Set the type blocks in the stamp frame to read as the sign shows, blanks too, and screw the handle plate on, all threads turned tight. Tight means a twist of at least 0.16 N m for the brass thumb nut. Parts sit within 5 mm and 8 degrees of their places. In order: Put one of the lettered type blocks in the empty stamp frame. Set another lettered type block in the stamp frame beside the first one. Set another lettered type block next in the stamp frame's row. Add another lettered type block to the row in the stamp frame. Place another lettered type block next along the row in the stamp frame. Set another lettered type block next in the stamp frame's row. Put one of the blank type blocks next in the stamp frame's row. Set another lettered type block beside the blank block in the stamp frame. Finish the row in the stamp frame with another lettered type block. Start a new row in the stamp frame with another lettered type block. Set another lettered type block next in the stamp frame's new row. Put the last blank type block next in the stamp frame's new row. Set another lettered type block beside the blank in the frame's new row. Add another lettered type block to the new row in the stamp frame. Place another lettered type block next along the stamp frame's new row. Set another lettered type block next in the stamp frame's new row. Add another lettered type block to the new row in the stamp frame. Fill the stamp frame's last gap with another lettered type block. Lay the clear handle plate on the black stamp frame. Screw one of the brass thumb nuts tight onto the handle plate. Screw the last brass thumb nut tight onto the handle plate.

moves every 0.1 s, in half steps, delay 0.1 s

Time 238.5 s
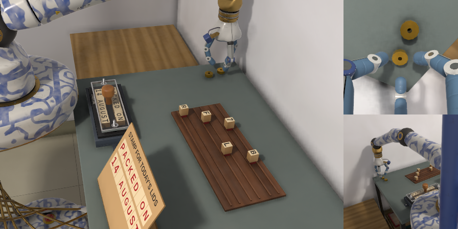C537 R547664537500600500472500596040t500472646i525514646m476514646e479582496

R500500500
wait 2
R497506496500498500500
R496512494
R498514495
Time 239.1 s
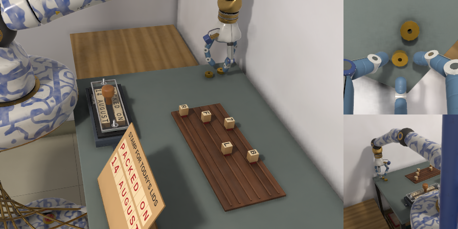C537 R546665537500600500471500596040t500472646i525514646m476514646e479582495

R501516498
R500516500
R499512502
hold
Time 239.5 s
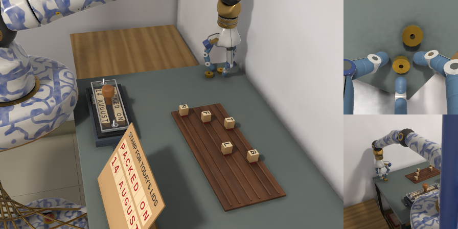C537 R546669536500600500471500596040t500472646i525514646m476514646e480583495

hold
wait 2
Rt500502500i498499500m502499500
Rt500508500i493496500m506496500
Rt500504500i497498500m502499500
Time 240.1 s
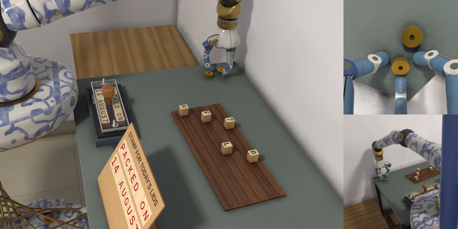C537 R546669536500600500471500596040t500472646i524514646m476514646e480584495

Rt500504499i495497498m505497498
Rt500501500i499499500m501499500
Rt500504501i497498501m503498501
Rt500503501
Rt500504500i497498500m503498500
